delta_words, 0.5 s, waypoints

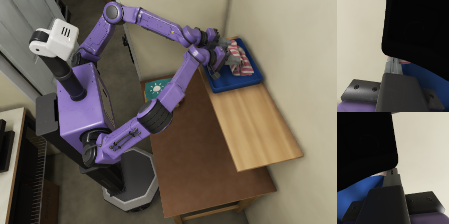R 237 748 708, 90 39 21, 38 -92 8, 3. L 214 749 822, 91 39 16, -38 92 -8, 2. Base. Camera 1223, -7 85 52, 100 8 0

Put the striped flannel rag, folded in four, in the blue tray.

R left 27 down 23 near 5 tipnear 1 tipleft 4 close 3 L left 26 down 22 near 4 tipnear 1 tipleft 4 close 2 B500500500
